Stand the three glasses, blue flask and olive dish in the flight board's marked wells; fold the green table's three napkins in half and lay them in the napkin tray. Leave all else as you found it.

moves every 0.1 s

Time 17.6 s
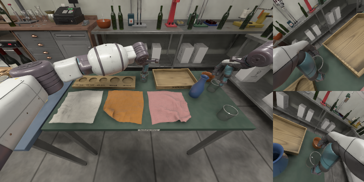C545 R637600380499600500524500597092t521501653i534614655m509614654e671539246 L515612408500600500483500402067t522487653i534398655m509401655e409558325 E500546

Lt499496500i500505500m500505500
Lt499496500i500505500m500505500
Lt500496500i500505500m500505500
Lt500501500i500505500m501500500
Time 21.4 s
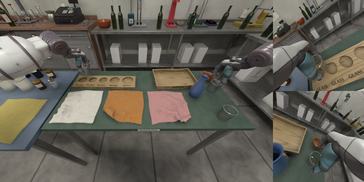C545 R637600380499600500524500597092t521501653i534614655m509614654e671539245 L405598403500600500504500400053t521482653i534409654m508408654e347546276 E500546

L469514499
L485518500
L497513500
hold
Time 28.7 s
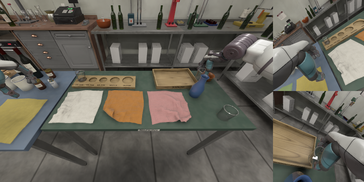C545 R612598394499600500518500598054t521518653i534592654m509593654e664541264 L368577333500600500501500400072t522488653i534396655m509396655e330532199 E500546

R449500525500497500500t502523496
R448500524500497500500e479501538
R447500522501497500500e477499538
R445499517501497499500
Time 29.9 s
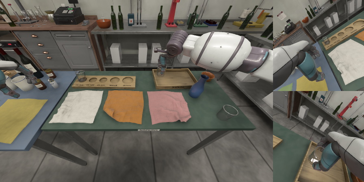C545 R546598406500600500506500600054t522518653i534592654m509593654e634543304 L368577333500600500501500400072t522488653i534396655m509396655e330532200 E500546

R443500499500497500500e467501527
R443500499500497501500e466500526
R442500498500496501500t503523497e465501525
R443500498500497500500e463501524
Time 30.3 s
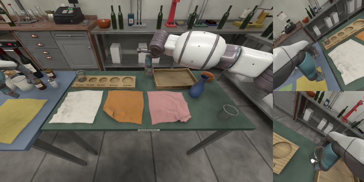C545 R520598405499600500501500600054t522518653i534592654m509593654e620544314 L368577333500600500501500400072t522488653i534396655m509396655e330532200 E500546

R443499499500497500500e460501524
R442499499500497500500e459501522
R442500499500497500500e457502521
R443499499501497500500e457500519
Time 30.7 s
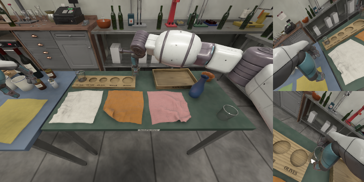C545 R496598404500600500497500600054t523518653i534592654m509592654e603544324 L368577333500600500501500400072t522488653i534396655m509396655e330532200 E500546

R443500498501497500500e457500517
R443500498500496500500e454500516
R442499499500496500500e453500514
R443499499e452500512
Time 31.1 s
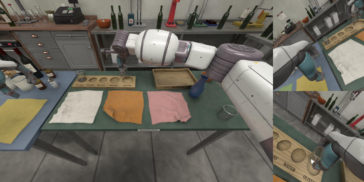C545 R472598404500600500492500600054t523518653i534592654m509592654e584544330 L368577333500600500501500400072t522488653i534396655m509396655e330532200 E500546

R442500498501497501500e452501510
R443500498501497501500e451500508
R443500499501497500500e449500506
R443499499501497500500e447499504
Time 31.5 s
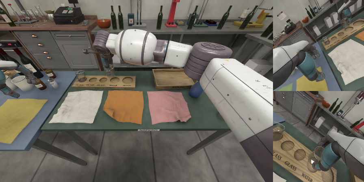C545 R449598403500600500488500599054t523518653i534592654m509592654e563544334 L368577333500600500501500400072t522488653i534396655m509396655e330532200 E500546

R442500498500497500500e447500501
R442500499500497501500e446500499
R443501499501497501500e445500497
R447503499501497500500e448501494
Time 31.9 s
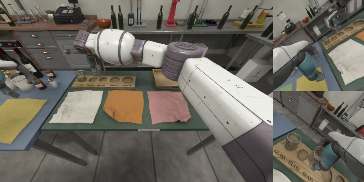C545 R425598402500600499484501599054t523518653i534592654m509592654e541544333 L368577333500600500501500400072t522488653i534396655m509396655e330532200 E500546

R452507498501497500500e452503492
R468514499
R485518500
R498514501
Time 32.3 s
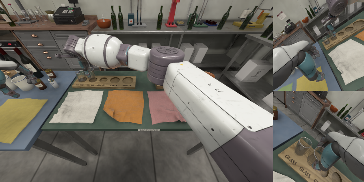C545 R414604402501600500482500598054t523518653i534592654m509592654e526546330 L368577333500600500501500400072t522488653i534396655m509396655e330532200 E500546

Rt500523497m499489498
hold
hold
hold
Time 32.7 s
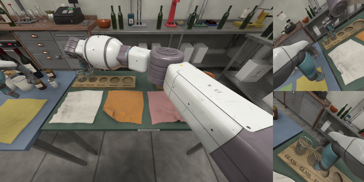C545 R414605402500600500482500598054t522518653i534592654m509592655e526547330 L368577333500600500501500400072t522488653i534396655m509396655e330532200 E500546

hold
R501501501
R501503500
R501505500
R501506500
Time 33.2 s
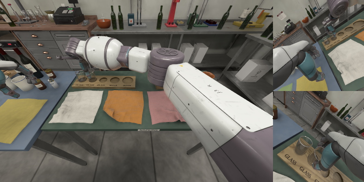C545 R414606402500600500482500598054t522518653i534592654m509592655e526548330 L368577333500600500501500400072t522488653i534396655m509396655e330532200 E500546

R501506500
R500506500
R500506500
R500506500
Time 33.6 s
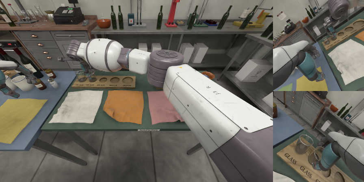C545 R414609402500600500482500598054t522518653i534592654m509592655e527550330 L368577333500600500501500400072t522488653i534396655m509396655e330532200 E500546

R500506500
R500505500
R500505500
R500506500
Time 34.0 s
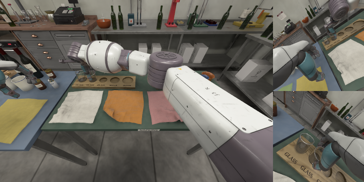C545 R414611402500600500482500598054t522518653i534592654m509592655e526551330 L368577333500600500501500400072t522488653i534396655m509396655e330532200 E500546

R500507500
R500500500
hold
hold
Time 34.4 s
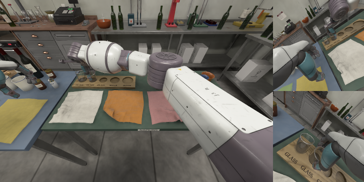C545 R414611402500600500482500598054t522518653i534592654m508592655e526551330 L368577333500600500501500400072t522488653i534396655m509396655e330532200 E500546

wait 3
Rt501519498i499492499m500491498
Rt500507499i500497499m500497499
Rt500499500i500501500m500501500
hold
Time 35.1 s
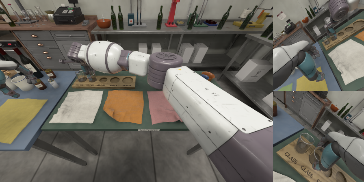C545 R414611402500600500482500598057t522516653i534593654m509594655e526551330 L368577333500600500501500400072t522488653i534396655m509396655e330532200 E500546

Ri500501500m500501500
Rt500499500i500501500
Rt500498500i500503500m500503500
Rt500495500i500508500m500508500
Rt500494500i500509500m500510500
Rt500497500m500507500
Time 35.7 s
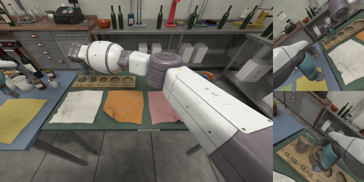C545 R414611402500600500482500598072t522510653i534602655m509603655e526551330 L368577333500600500501500400072t522488653i534396655m509396655e330532200 E500546

Rt500501500
hold
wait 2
R500490500t500497500i500503500m500503500
R501478500t500494500i500507500m500506500
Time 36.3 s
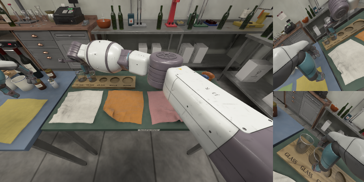C545 R414608402500600500482500598074t522511653i534605655m509606655e527551330 L368577333500600500501500400072t522488653i534396655m509396655e330532199 E500546

R505464498t500491500i500510500m500509500
R511458495t500492500m500508500e515477505
R526462491500502500500e532479507
R542476485499503500500e547488508
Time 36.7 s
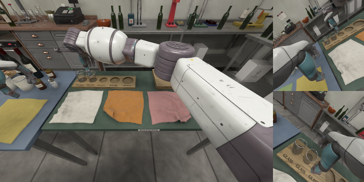C545 R422594399500600501483499599092t522502653i534614655m509615655e533543332 L368577333500600500501500400072t522488653i534396655m509396655e330532200 E500546

R552491482499503500500e556496507
R554497481499503500500e557499504
R554500481499503499500e556501501
R554501480499504499500e555503498
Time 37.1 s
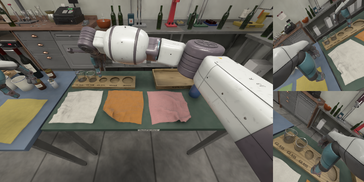C545 R443592391499600501488499599093t522501653i534614655m509615655e557542334 L368577333500600500501500400072t522488653i534396655m509396655e330532199 E500546

R554501480499504499500e553501496
R554501480498504499500e554500493
R555502480498503499500e552501491
R555501480498503499500e553502488
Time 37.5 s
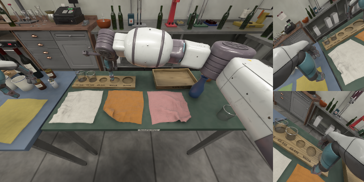C545 R465592383500600501493499600093t522501653i534614655m509615655e579543332 L368577333500600500501500400072t522488653i534396655m509396655e330532199 E500546

R554502480499503500500e551501486
R554501480499504500500e550500484
R554502479499504499500e549501482
R554501480498504499500e547501480
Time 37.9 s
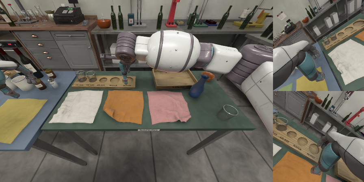C545 R487592375499600501498499600093t522501653i534614655m509615655e600543325 L368577333500600500501500400072t522488653i534396655m509396655e330532199 E500546

R554501480498503499500e548500477
R555501480499503499500e548499474
R555502480499504500500e548499471
R554501480499504500500e548499468
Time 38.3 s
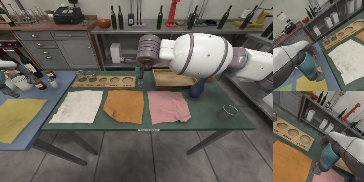C545 R507592368499600501502499600093t522501653i534614655m509615655e620543315 L368577333500600500501500400072t522488653i534396655m509396655e330532199 E500546

R554501480499504499500e546499466
R554501480499503499500e545497463
R554501480499503499500
R554500480499504500500
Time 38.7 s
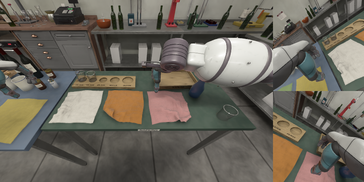C545 R532592359500600501507499600093t522501653i534614655m509615655e639543299 L368577333500600500501500400072t522488653i534396655m509396655e330532199 E500546

R553500480499504500500
R553501480499504500500e538496452
R553501480500503499500e536494449
R554500481500503499500e534494446
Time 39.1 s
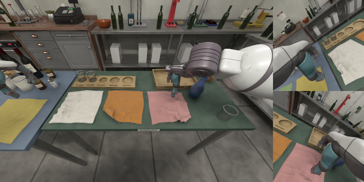C545 R554593351500600501512499599093t522501653i534614655m509615655e655542280 L368577333500600500501500400072t522488653i534396655m509396655e330532199 E500546

R554500480499503500500e531495443
R554500480499504500500e527495442
R553500481500504500500e525493440
R553501481500504500500
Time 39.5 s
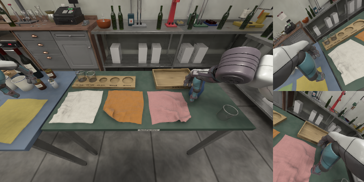C545 R576592343500600500517500598093t522501653i534614655m509615655e667539255 L368576333500600500501500400072t522488653i534396655m509396655e330532199 E500546

R553500480500504500500
R553498480500503500500
R554500480500503500500
R554501480500504500500
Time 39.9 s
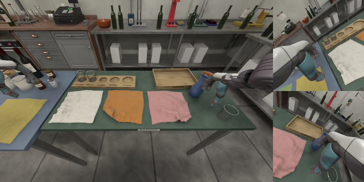C545 R595592336500600500521500598093t522501653i534614655m509615655e674537229 L368576333500600500501500400072t522488653i534396655m509396655e330532199 E500546

R553500480500504500500
R553501481499504500500
R550504482499503500500
R545508484500503499500
